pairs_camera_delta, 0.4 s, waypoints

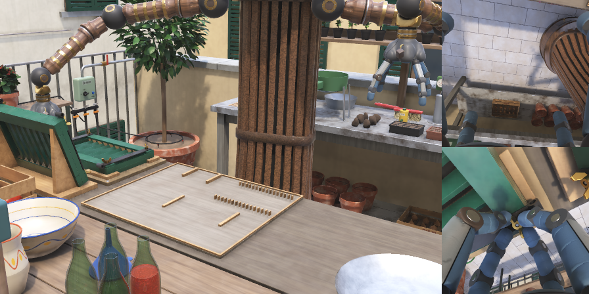R -756 -26 2140, 0 95 32, -92 -13 37, 21, tips 0 -20 179, 19 0 179, 7 20 180, -19 0 179. L 588 -175 1608, 0 95 31, -95 9 -29, 195, tips 0 110 179, 110 0 179, 0 -110 179, -110 0 179. Base. Camera 728, 1 -95 -31

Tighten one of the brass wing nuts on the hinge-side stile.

R: position x=+0 y=+0 z=+1 rotation rx=+0.1 ry=+0.3 rz=+0.0 grip=-15 thumb thumb_x=+0 thumb_y=+5 thumb_z=-3 index index_x=+0 index_y=+1 index_z=-1 middle middle_x=-30 middle_y=-9 middle_z=-8 ring ring_x=-2 ring_y=+0 ring_z=+0 | L: position x=+0 y=+0 z=+0 rotation rx=+0.0 ry=+0.0 rz=+0.1 | base forward=+0 left=+0 turn_left=+0.0
